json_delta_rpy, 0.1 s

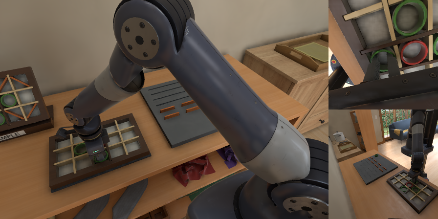R 441 350 29, 0 0 -100, 100 0 0, 18. Base. Camera 6 302 605, 67 -30 -68, -41 -91 0

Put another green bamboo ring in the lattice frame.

{"arm": {"position": {"x": -0.1, "y": 0.1, "z": 0.5}, "rotation": {"roll": -0.1, "pitch": -0.2, "yaw": 0.0}, "grip": 0.08}}
